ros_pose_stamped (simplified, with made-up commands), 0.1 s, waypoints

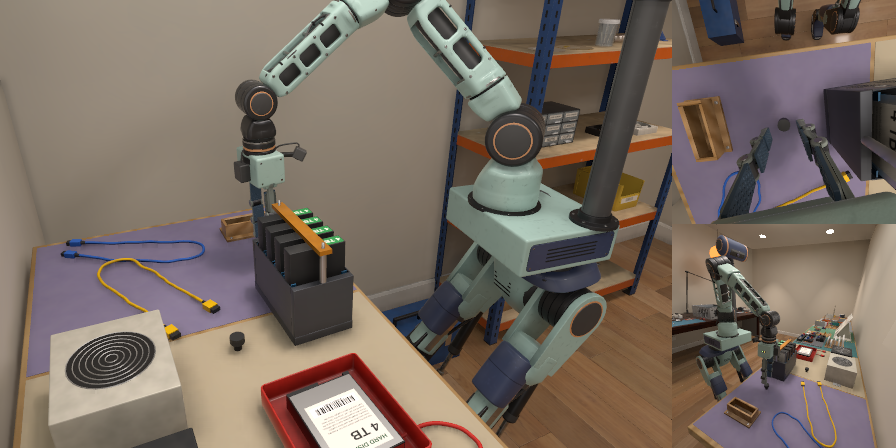R 515 -141 74, -2 -1 -100, -25 97 0, 45. Base. Camera 696 808 569, -30 -84 -44, -94 33 1
pose: {position: {x: 0.5153, y: -0.1410, z: 0.0739}, orientation: {x: 0.127, y: -0.992, z: 0.003, w: 0.008}}
gripper: {position: 0.0452}
base: {forward: 0.0000, left: 0.0000, turn_left: 0.000}

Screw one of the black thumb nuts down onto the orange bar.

pose: {position: {x: 0.5153, y: -0.1411, z: 0.0701}, orientation: {x: 0.128, y: -0.992, z: 0.005, w: 0.007}}
base: {forward: -0.0002, left: 0.0006, turn_left: 0.001}
